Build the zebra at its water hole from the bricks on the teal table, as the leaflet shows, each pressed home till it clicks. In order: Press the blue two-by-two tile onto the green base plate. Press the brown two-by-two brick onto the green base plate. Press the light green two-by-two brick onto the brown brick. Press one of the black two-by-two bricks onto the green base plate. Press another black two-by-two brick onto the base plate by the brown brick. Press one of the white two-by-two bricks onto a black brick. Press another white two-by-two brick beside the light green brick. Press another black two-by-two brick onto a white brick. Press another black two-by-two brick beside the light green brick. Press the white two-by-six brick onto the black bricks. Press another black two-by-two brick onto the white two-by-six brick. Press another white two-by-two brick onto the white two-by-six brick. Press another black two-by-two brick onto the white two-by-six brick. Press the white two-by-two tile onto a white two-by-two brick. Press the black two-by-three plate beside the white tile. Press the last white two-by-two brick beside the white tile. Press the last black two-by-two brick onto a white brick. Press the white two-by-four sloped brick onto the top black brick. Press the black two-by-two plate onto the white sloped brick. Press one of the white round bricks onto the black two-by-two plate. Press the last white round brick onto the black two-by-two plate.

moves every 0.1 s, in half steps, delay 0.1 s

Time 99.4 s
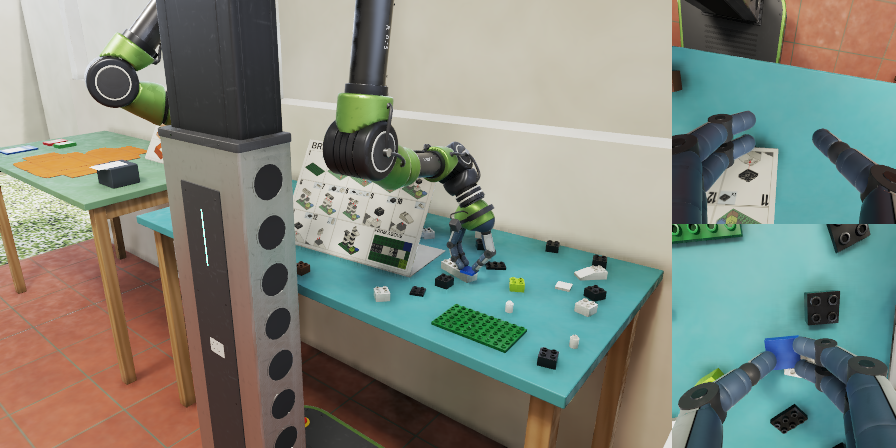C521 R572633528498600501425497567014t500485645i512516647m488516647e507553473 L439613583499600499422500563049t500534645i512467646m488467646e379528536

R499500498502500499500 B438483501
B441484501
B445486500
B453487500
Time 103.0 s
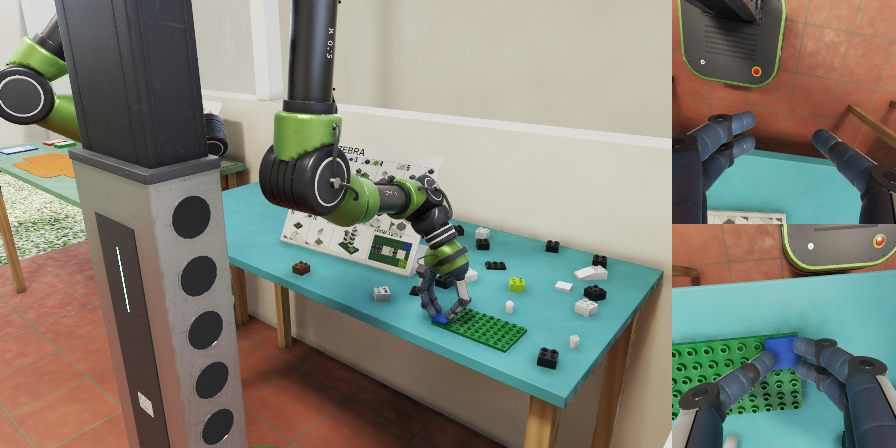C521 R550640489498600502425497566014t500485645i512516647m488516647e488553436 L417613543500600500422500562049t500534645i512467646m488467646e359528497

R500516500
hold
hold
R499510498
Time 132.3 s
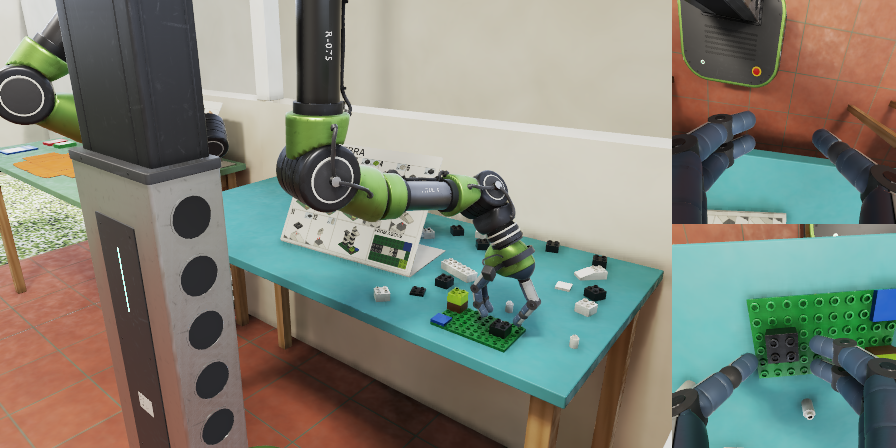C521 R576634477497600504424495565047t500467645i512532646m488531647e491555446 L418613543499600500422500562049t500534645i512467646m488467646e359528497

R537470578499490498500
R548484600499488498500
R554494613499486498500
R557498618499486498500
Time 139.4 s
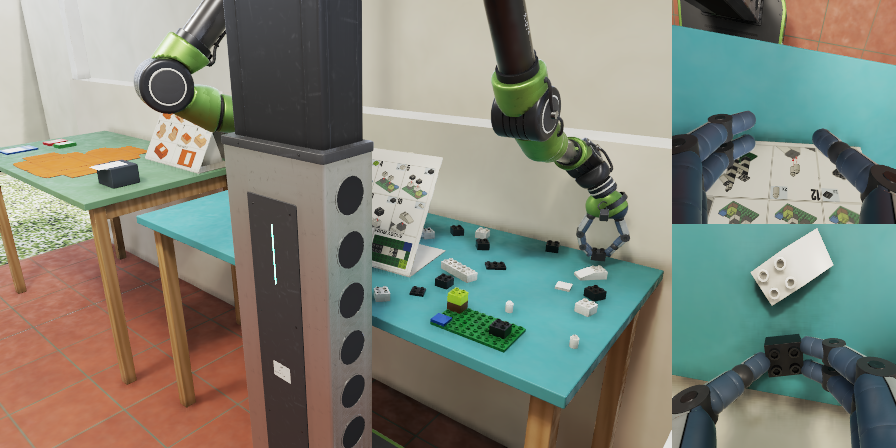C521 R657636553500600500408500540025t500479644i512522646m488521646e585545502 L474613564499600500422500562049t500534645i512467646m488467646e415528517

R412486477502454503500
R412492477502452503500
R411494475499452503500
R414498476499454503500
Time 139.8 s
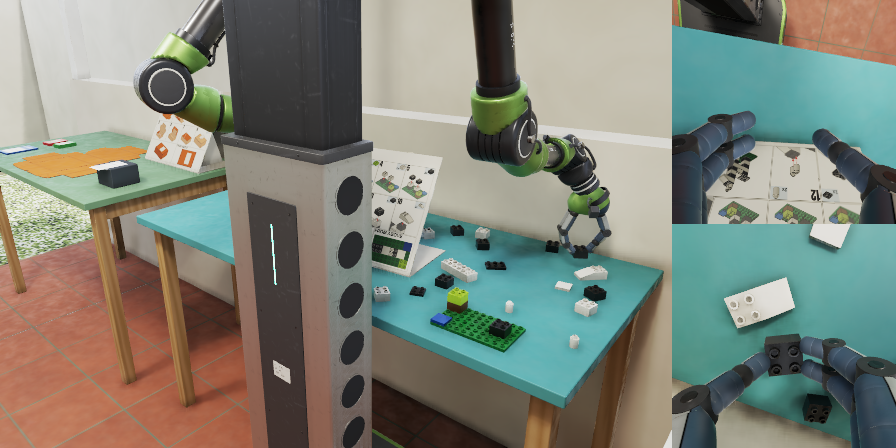C521 R644632550498600501401498517025t500479644i512522646m488521646e571552489 L474613564499600500422500562049t500534645i512467646m488467646e415528517

R418504478499458503500
R432512481500466504500
R452518488502476503500
R476518492501484502500
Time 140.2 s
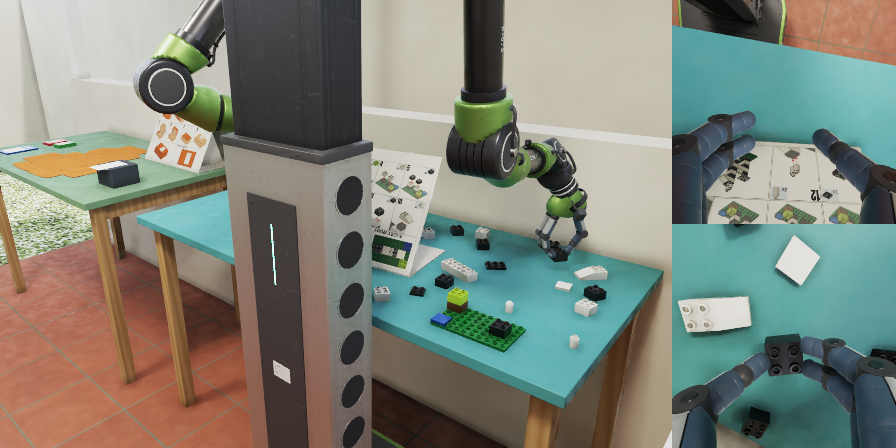C521 R628633545496600499401496488025t500479644i512522646m488521646e561555478 L474613564499600500422500562049t500534645i512467646m488467646e415528517

R491512496
R497506499
hold
hold
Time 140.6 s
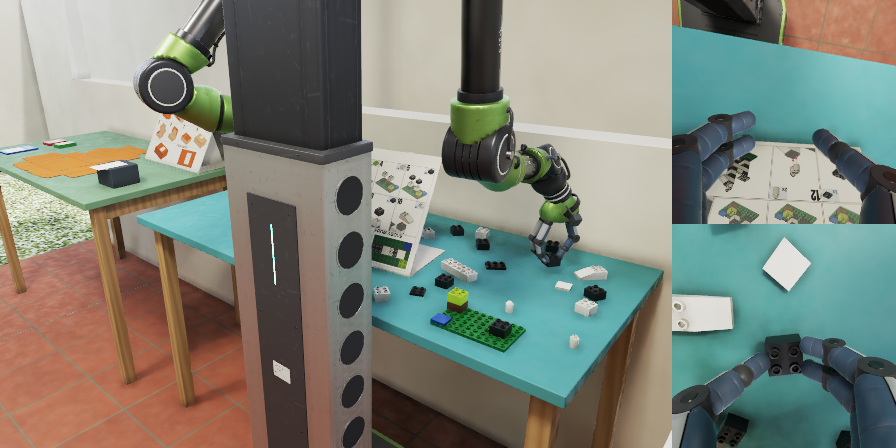C521 R625635545496600499402496481025t500479644i512522646m488521646e559555476 L474613564499600500422500562049t500534645i512467646m488467646e415528517

hold
hold
B493498500
B481495500
B467492500
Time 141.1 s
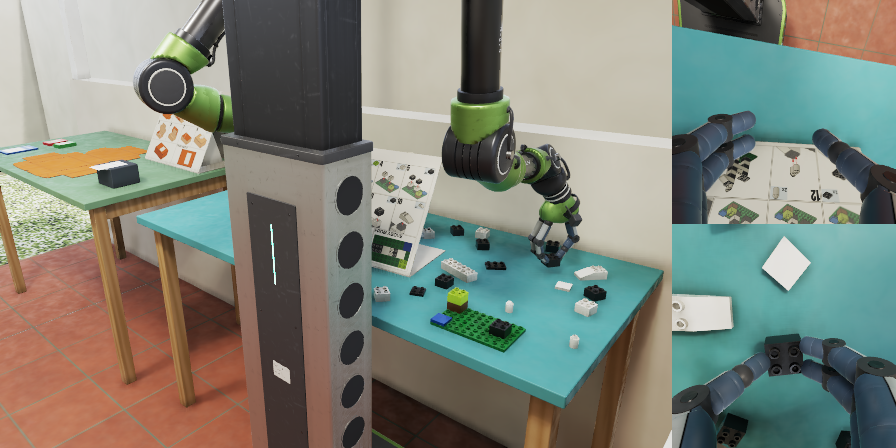C521 R625635545495600499402495481025t500479644i512522646m488521646e559555476 L474613564499600500422500562049t500534645i512467646m488467646e415528517

B456489500
Rt500528487i500475489m500474488 B446487500
B440485500
B438485500
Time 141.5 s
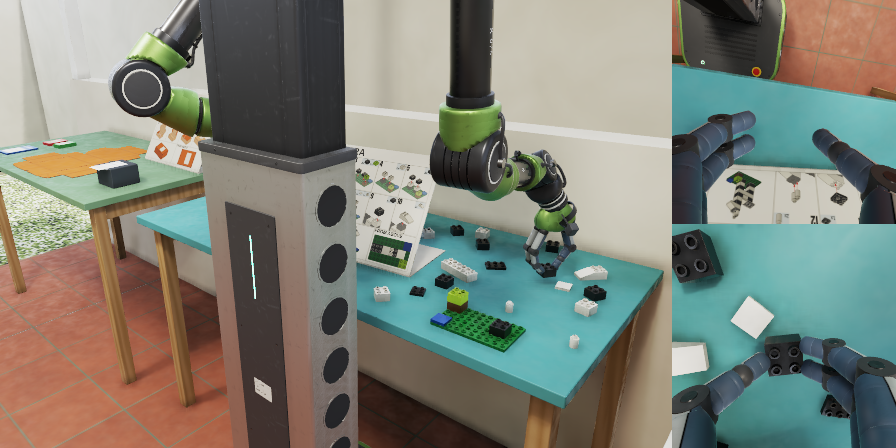C521 R616635528495600499402495481025t500479644i512521646m488521646e550555460 L465613548499600499422500562049t500534645i512467646m488467646e406528501

L503500501 B440485500
B445486500
B453488500
B463491500
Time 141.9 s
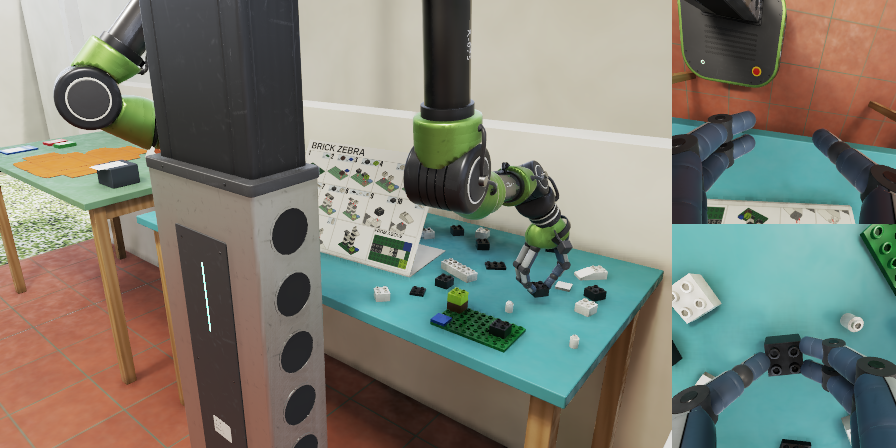C521 R603635505496600499402496481025t500479644i512521646m488521646e538555437 L452613525500600500422500562049t500534645i512467646m488467646e394528478

B475494500
hold
hold
hold
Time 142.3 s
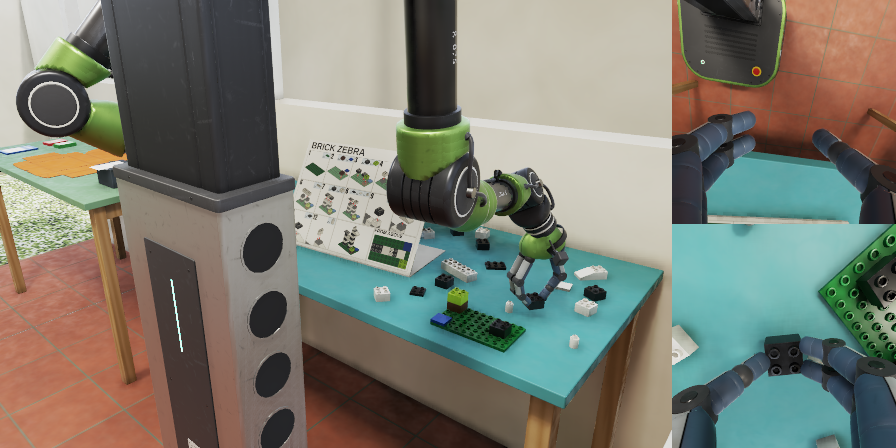C521 R597635494496600500402496481025t500479644i512521646m488521646e532555427 L446613514500600500422500562049t500534645i512467646m488467646e388529468

hold
hold
hold
hold
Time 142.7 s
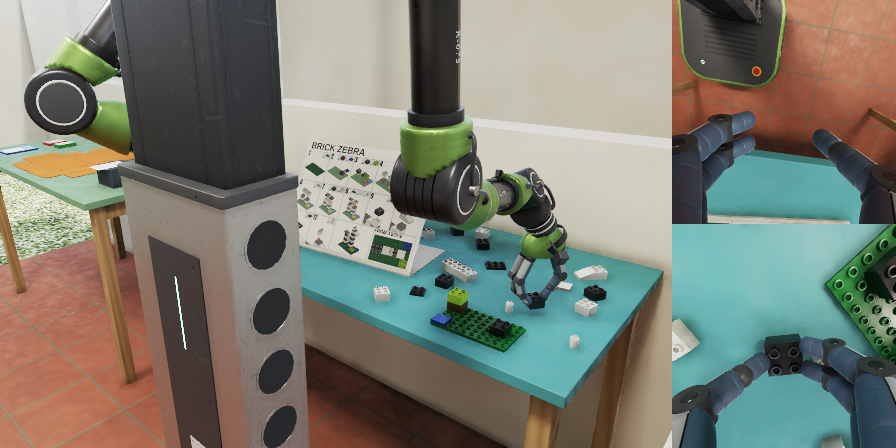C521 R599636497495600499402495481025t500479644i512521646m488521646e532555428 L448613516499600499422500562049t500534645i512467646m488467646e388528469

hold
hold
hold
R497490499500496500500
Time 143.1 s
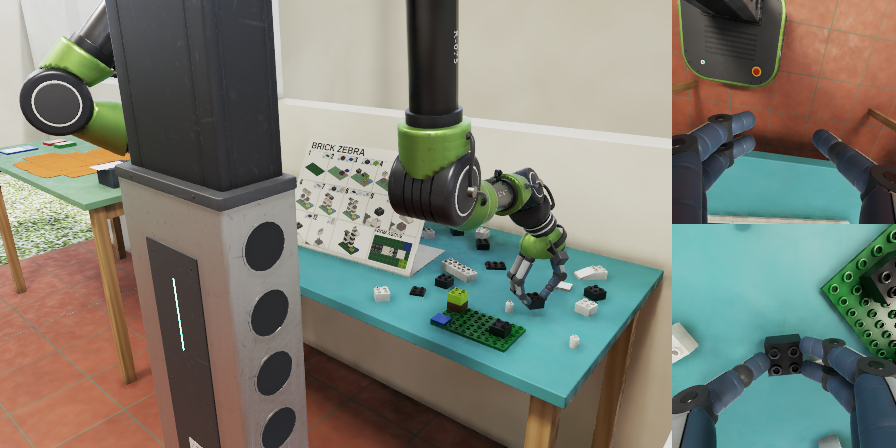C521 R598635495496600499402496481025t500479644i512521646m488521646e532555427 L447613515500600500422500562049t500534645i512467646m488467646e388528468

R491480496500492500500
R473472491500482500500
R455472488500474500500
R438478484500466500500
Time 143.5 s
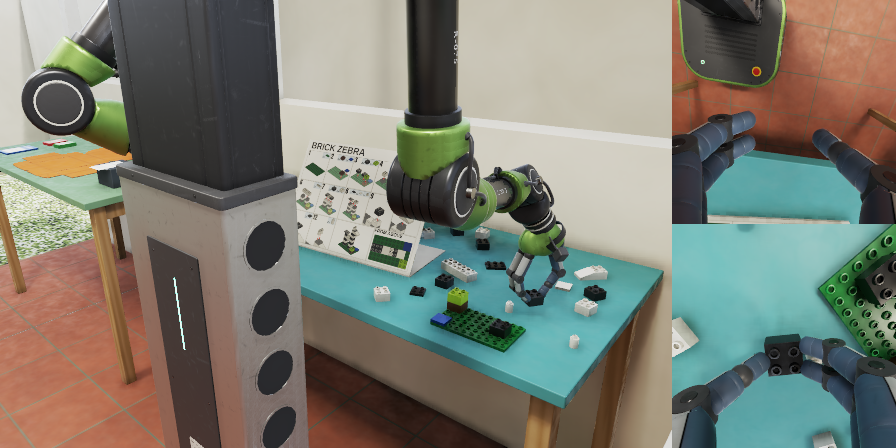C521 R597633495496600499403495477025t500479644i512521646m488521646e531555426 L447613515499600500422500562049t500534645i512467646m488467646e388528468

R427484482500460500500
R421490479500458500500
R419494480500456500500
R419496480501456502500t500527488
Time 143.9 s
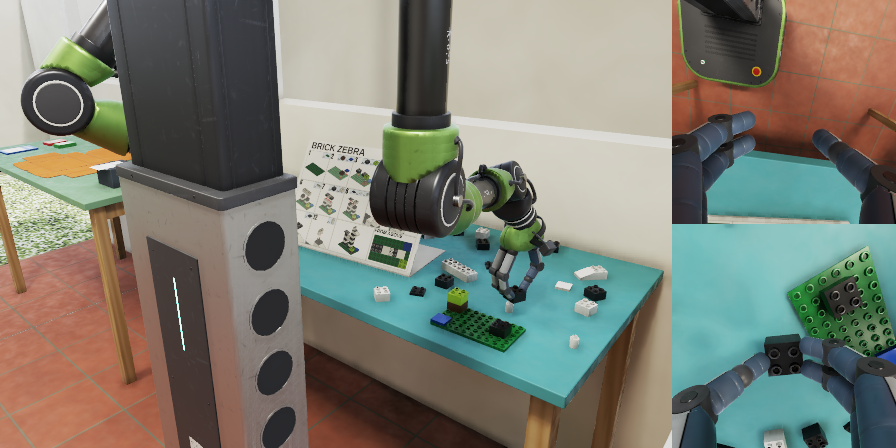C521 R585630493496600498410496456025t500479644i512521646m488521646e524555416 L447613515499600500422500562049t500534645i512467646m488467646e388528468

R419498480501458502500
R423502479501462502500
R432508481501466502500
R451516486501474502500
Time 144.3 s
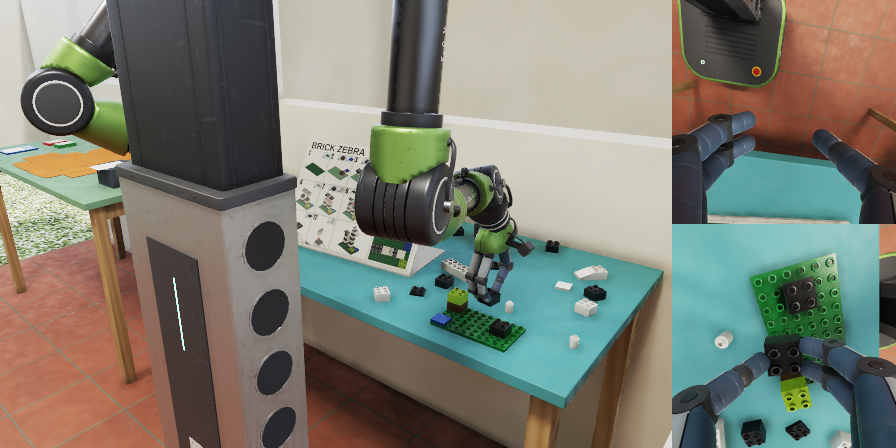C521 R571629489497600497424496435025t500479644i512521646m488521646e519553406 L447613515499600500422500562049t500534645i512467646m488467646e388528468

R469520491500482500500
R486516497500490500500
hold
hold
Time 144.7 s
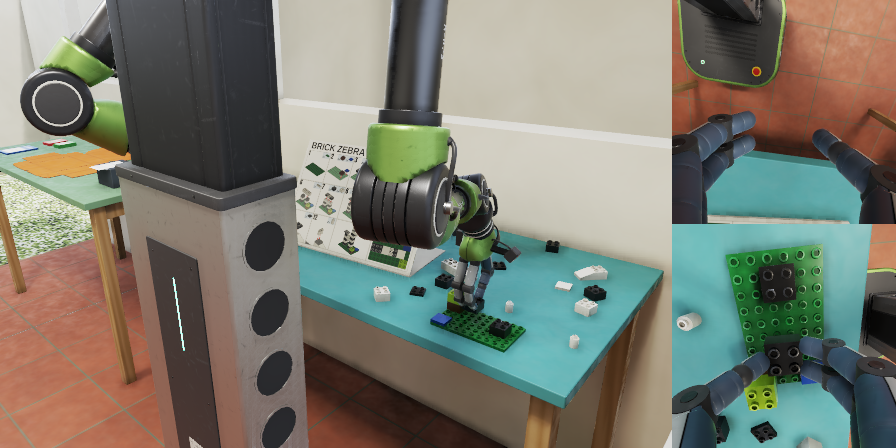C521 R565632487498600496433496426025t500479644i512521646m488521646e518552401 L447613515500600500422500562049t500534645i512467646m488467646e388528468

hold
R498514501499500498500
R496528500498498497500
R496534500
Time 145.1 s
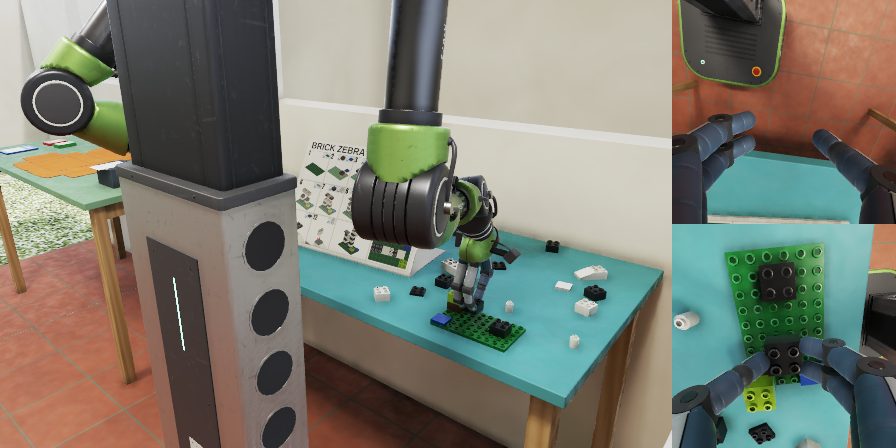C521 R564633487498600496434496425025t500479644i512521646m488521646e518552402 L447613515500600500422500562049t500534645i512467646m488467646e388528468

R497530499
R498522501502500499500
R500518500
hold
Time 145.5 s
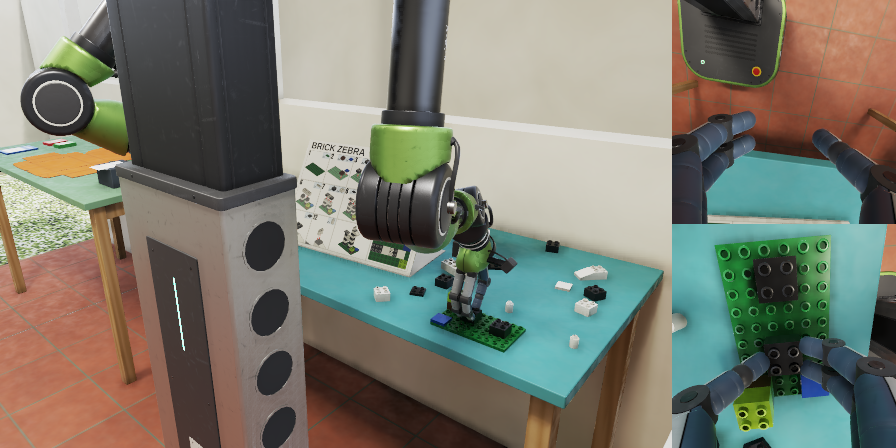C521 R564637487499600496434496425025t500479644i512521646m488521646e519553403 L447613515500600500422500562049t500534645i512467646m488467646e388528468

hold
hold
hold
R502508499
R502512499
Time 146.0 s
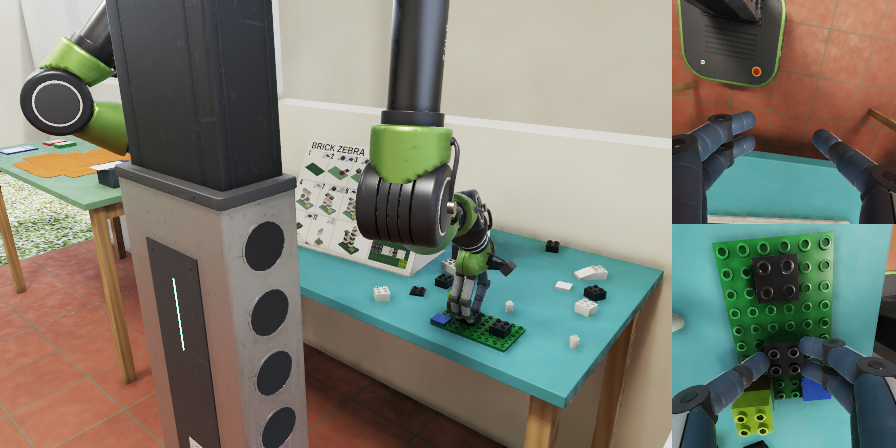C521 R564639487499600496434497425025t500479644i512521646m488521646e519553403 L447613515500600500422500562049t500534645i512467646m488467646e388528468

R502516499
R500518500
R500518500
R502520499
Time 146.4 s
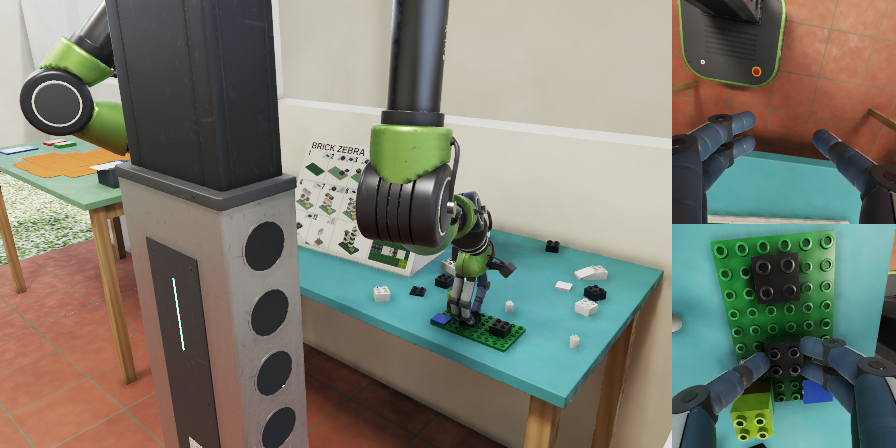C521 R564640487499600496434497425025t500479644i512521646m488521646e520553403 L447613515500600500422500562049t500534645i512467646m488467646e388528468

R502520499t500529486i500476491m500475491
hold
R501510497
R501502497
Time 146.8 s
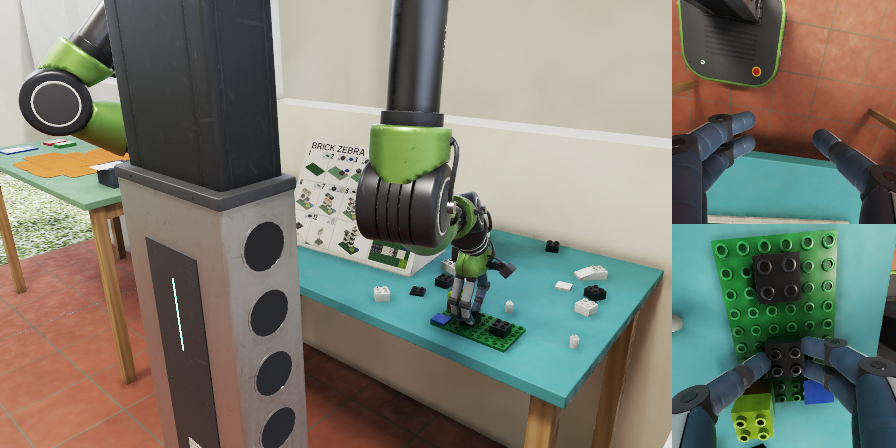C521 R564640488500600497434497425025t500480643i512522645m488522646e520553404 L447613515500600500422500562049t500534645i512467646m488467646e388528468

R499502498
R499502498
hold
hold
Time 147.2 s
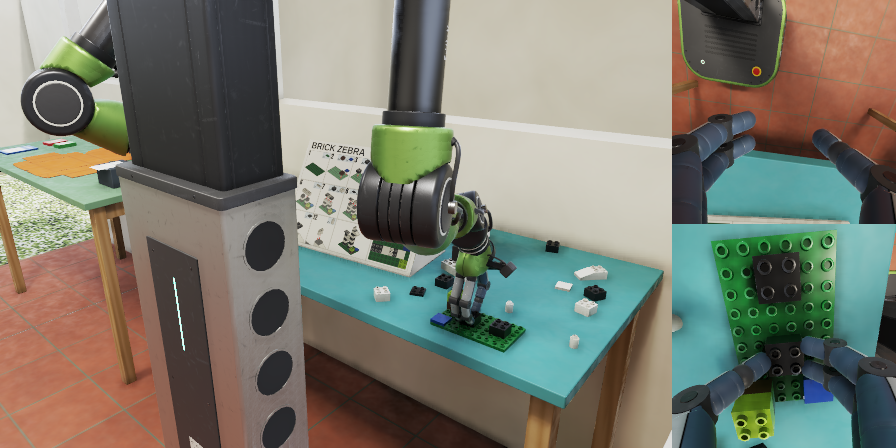C521 R564640488499600496434496425025t500480643i512522646m488522646e520553403 L447613515500600500422500562049t500534645i512467646m488467646e388528468

Rt500522491i500481494m500480494
R501500497t500508497i500493498m500493498
Rt500499500i500501500m500501500
R502498499t500498500i500502500m500502500
R500490500t500498500i500503500m500503500
R500478500t500497500i500504500m500504500
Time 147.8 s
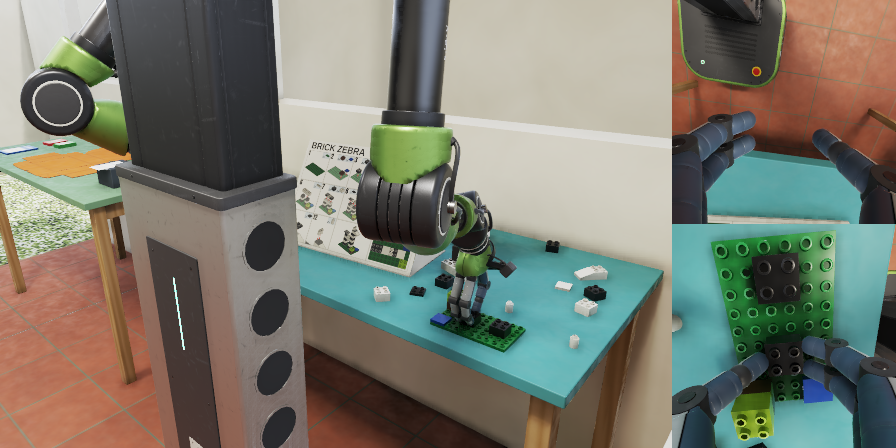C521 R564640487499600496434497425029t500477644i512524646m488524646e519553403 L447613515500600500422500562049t500534645i512467646m488467646e388528468

R500462500t500490501i500508500m500508500
R504454500500504500500
R523452502500520500500
R546458506500538500500t500497501
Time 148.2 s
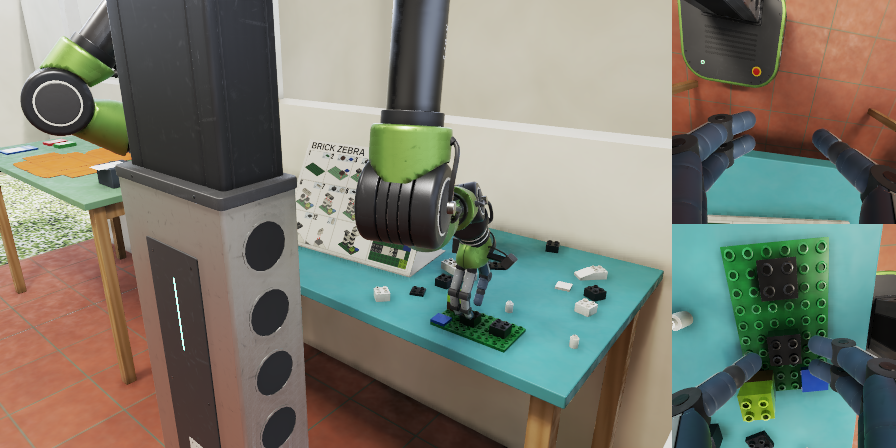C521 R564634488499600496434497425044t500470645i512531646m488530646e519552401 L447613515500600500422500562049t500534645i512467646m488467646e388528468

R574470513500558500500
R591482516502570499500t500499500m500501500
R598492517502576499500t500499500
R597498515501578497500
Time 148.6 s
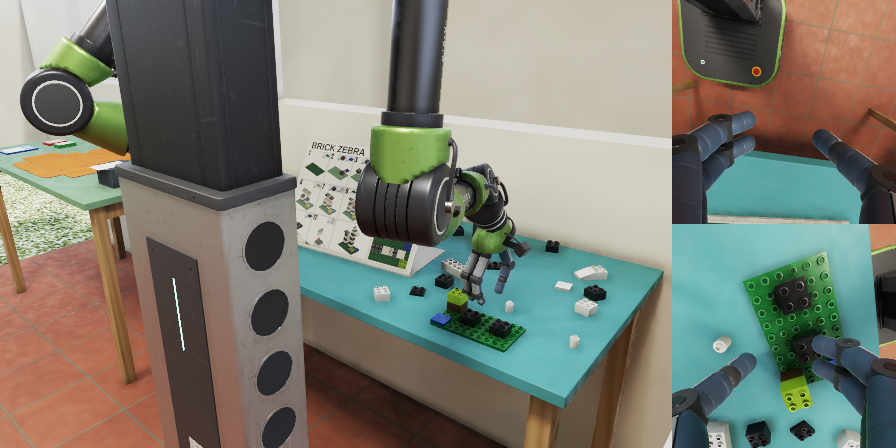C521 R574629489498600497415497447049t500467645i512532646m488532646e520554408 L447613515500600500422500562049t500534645i512467646m488467646e388528468

R594500514499578498500
R591500514499578498500
R591500514501578497500
R591500514501578497500
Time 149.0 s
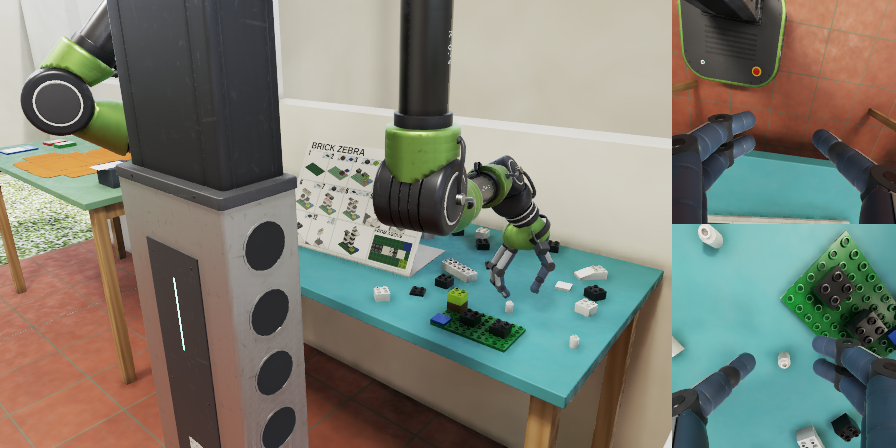C521 R588628492497600499401497485049t500466645i512532646m488533646e527555421 L447613515500600500422500562049t500534645i512467646m488467646e388528468

R591502514500576496500
R591502514498576497500
R594502514499578498500
R595504516499578498500
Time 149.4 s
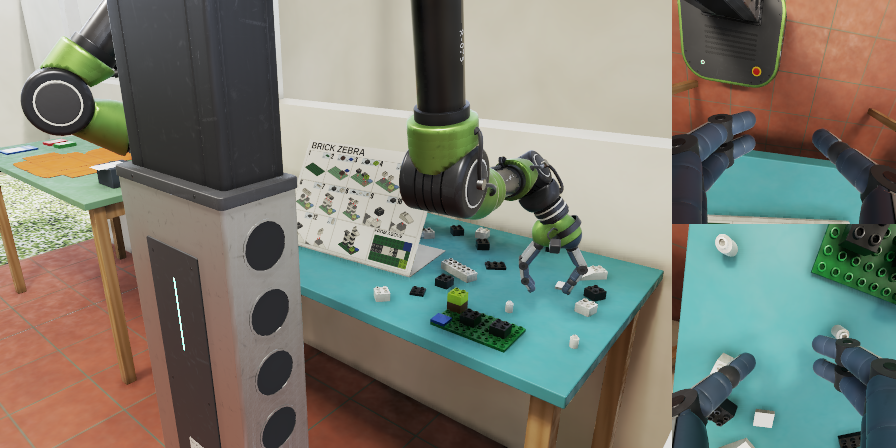C521 R606629494498600500407498536049t500466645i512533646m488533646e538554435 L447613515500600500422500562049t500534645i512467646m488467646e388528468

R592508515499572498500
R584514514499564498500
R564520507499550498500
R540522503499536498500
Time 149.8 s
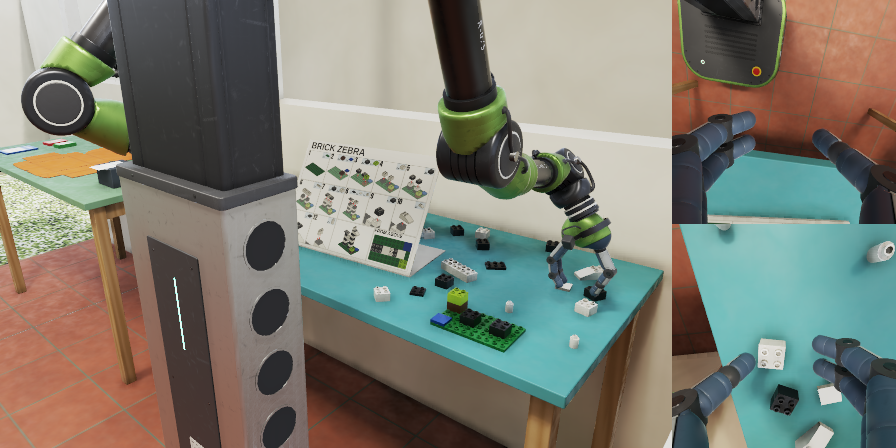C521 R622631497499600500430499572049t500466645i512533646m488533646e554547450 L447613515499600500422500562049t500534645i512467646m488467646e388528468

R517516501499520498500
hold
hold
hold
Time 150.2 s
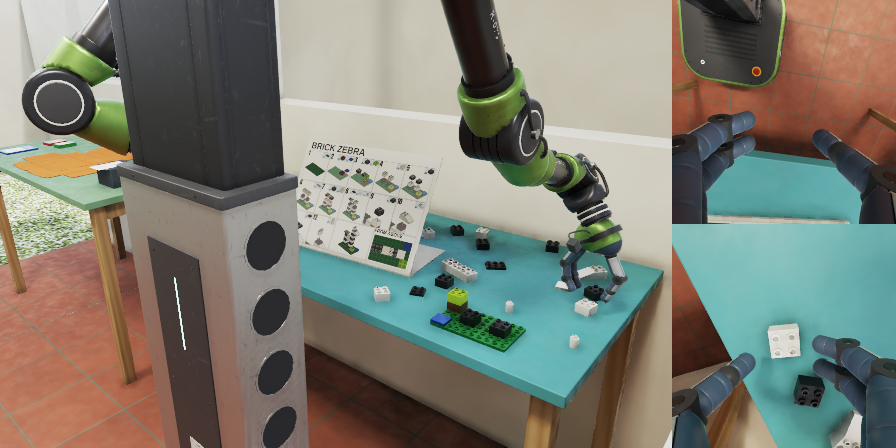C521 R627634498500600500443500582049t500466645i512533646m488533646e562542456 L447613515499600500422500562049t500534645i512467646m488467646e388528468

hold
hold
R498512497t500505500i500496500m500495500
R497526495500498500500
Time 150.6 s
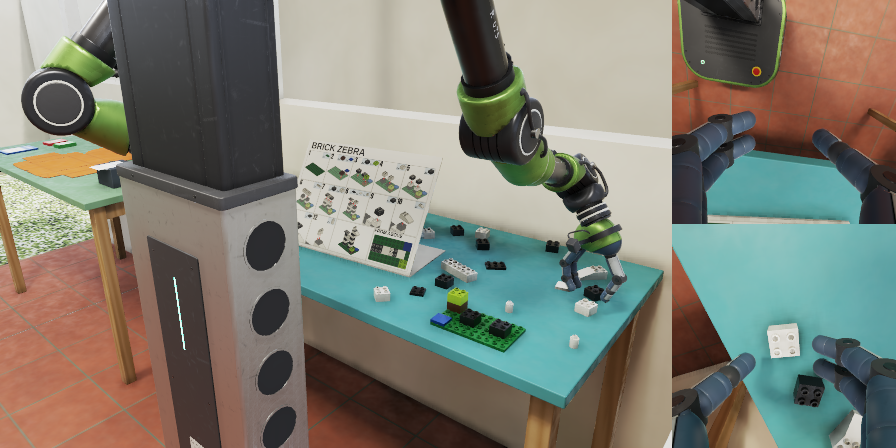C521 R627634498500600500443500582049t500466645i512532646m488533646e562542457 L447613515499600500422500562049t500534645i512467646m488467646e388528468

R497540495t500505500
R499542498t500505500i500496500m500495500
R499530498t500505500i500496500m500495500
R499514498t500505500i500496500m500495500
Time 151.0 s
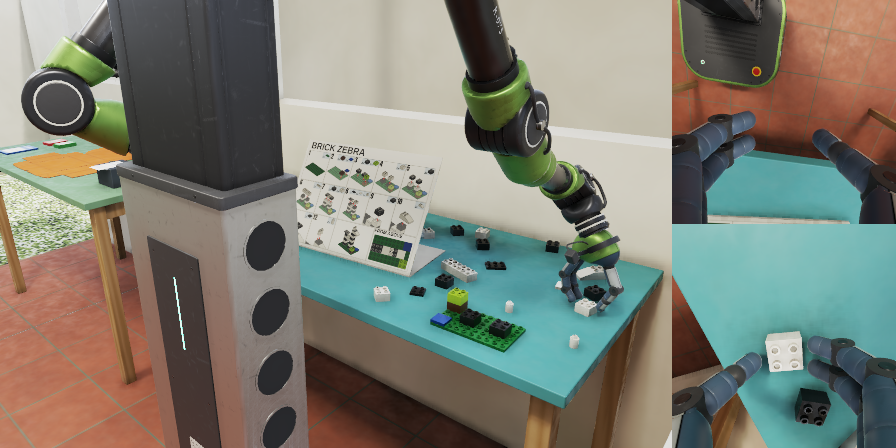C521 R627640498500600500442500582038t500473645i512528646m488527646e565539459 L447613515499600500422500562049t500534645i512467646m488467646e388528468

Rt500505500i500496500m500495500
Rt500505500i500496500m500495500
Rt500505500i500496500m500495500
Rt500501500i500501501m500499500
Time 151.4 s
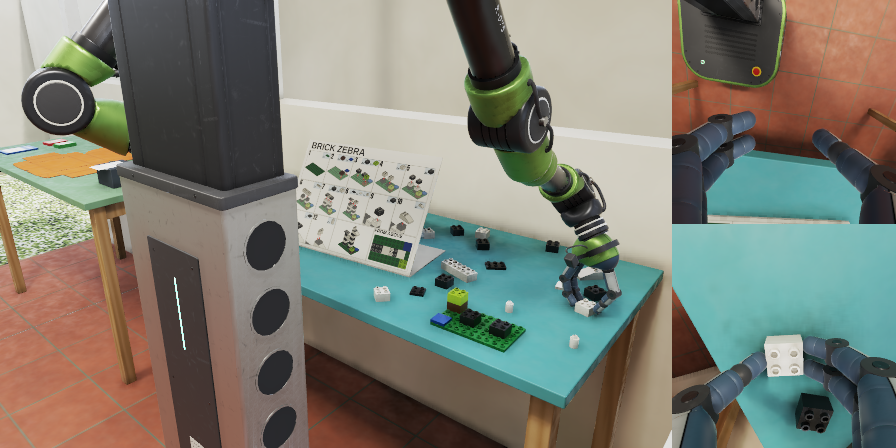C521 R627641498500600500442500582029t500477646i512524646m488523647e566538461 L447613515499600500422500562049t500534645i512467646m488467646e388528468

Rt500512496i500492498m500491497
Rt500524489i500483494m500482493
Rt500532483i500475490m500474489
Rt500530484
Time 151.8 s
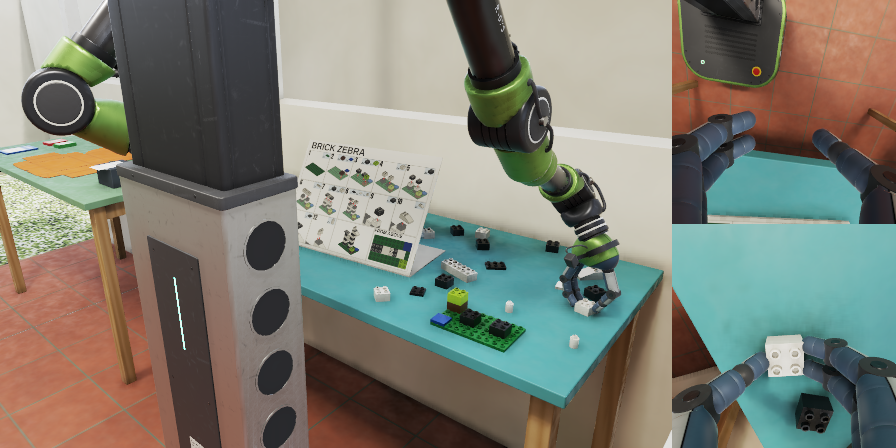C521 R627641498500600500442500582026t500480645i512523646m488522647e566538461 L447613515499600500422500562049t500534645i512467646m488467646e388528468

Rt500529485i500475490m500473489
Rt500528486
R498498497
hold
hold
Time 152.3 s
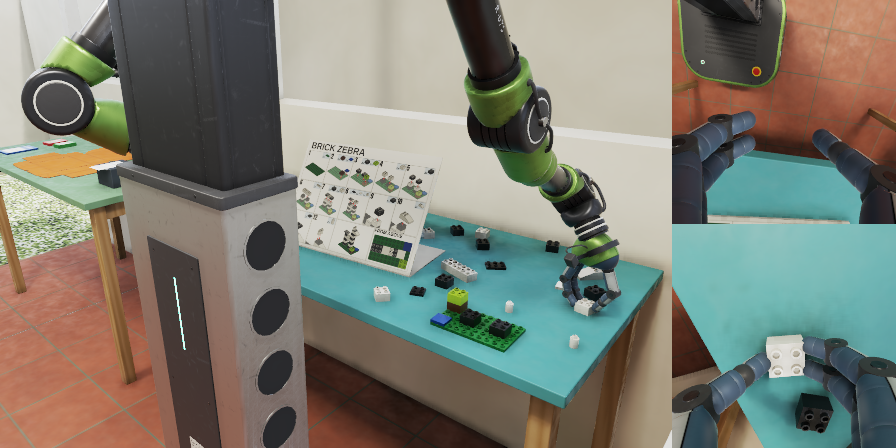C521 R627641497500600500442500582025t500481644i512523646m488522647e566538461 L447613515499600500422500562049t500534645i512467646m488467646e388528468

R499498498
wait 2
R499488498
R497476499
R487458494500498500500
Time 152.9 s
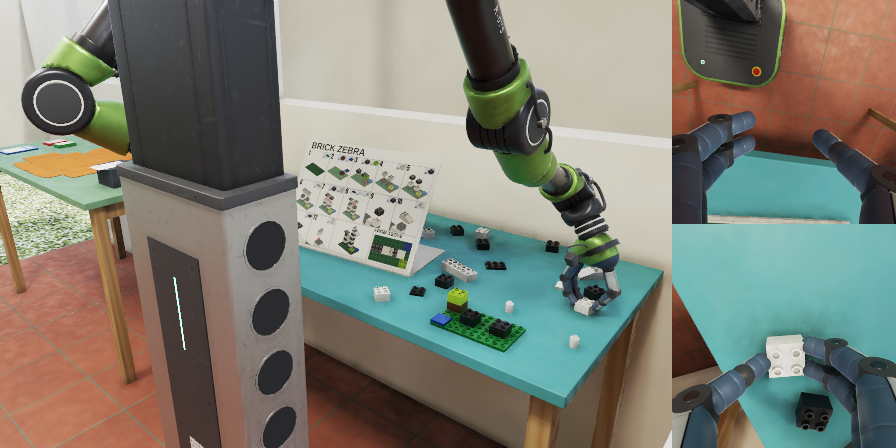C521 R627640497500600500442500582025t500481644i512523646m488522647e565539460 L447613515499600500422500562049t500534645i512467646m488467646e388528468

R474444488501494502500
R444442474501490502500
R416446463503488501500
R393458454504486502500
